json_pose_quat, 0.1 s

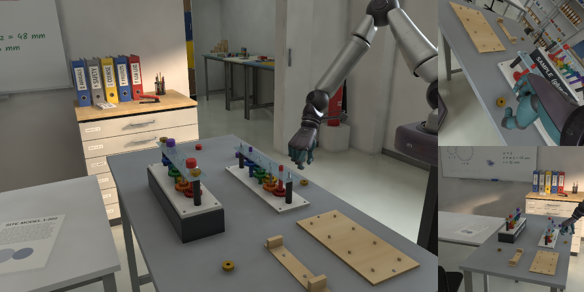R 351 -256 61, 0 1 -100, 89 46 0, 23, tips 16 21 106, 17 73 107, 6 43 73, -10 40 65, -22 39 59. Base. Camera 1060 591 532, -40 -85 -34, -90 43 -4
{"arm": {"position": [0.351, -0.256, 0.061], "rotation": [0.002, -0.518, -0.855, -0.003], "gripper": 0.023, "thumb": [0.016, 0.021, 0.106], "index": [0.017, 0.073, 0.107], "middle": [0.006, 0.043, 0.073], "ring": [-0.010, 0.040, 0.065], "little": [-0.022, 0.039, 0.059]}, "base": [0.000, 0.000, 0.000]}

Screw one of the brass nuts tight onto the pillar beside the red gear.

{"arm": {"position": [0.346, -0.260, 0.045], "rotation": [0.002, -0.512, -0.859, -0.001], "gripper": 0.019, "index": [0.017, 0.071, 0.107], "little": [-0.021, 0.039, 0.059]}}
